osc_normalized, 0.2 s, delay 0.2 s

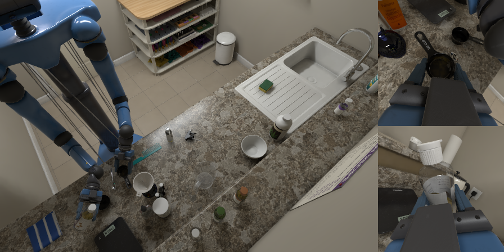R 676 -250 183, 83 -55 11, -49 -63 60, 60. L 537 -13 93, 50 -58 -65, -76 -65 0, 68. Base. Camera 1103 79 1215, -43 28 -86, 61 79 -4

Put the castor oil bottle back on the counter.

[0.000, 0.000, 0.000, 0.000, 0.000, 0.000, -0.16, -0.002, 0.000, -0.113, -0.002, 0.005, 0.011, -0.41, 0.000, 0.000, 0.000]
